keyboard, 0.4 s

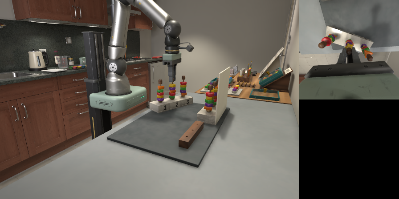R 106 162 900, 2 100 4, -51 4 -86, 17. Base. Camera 314, 0 28 96, 100 2 0

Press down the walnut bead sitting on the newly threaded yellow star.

> d1 r1 w2 k2 j1 x17
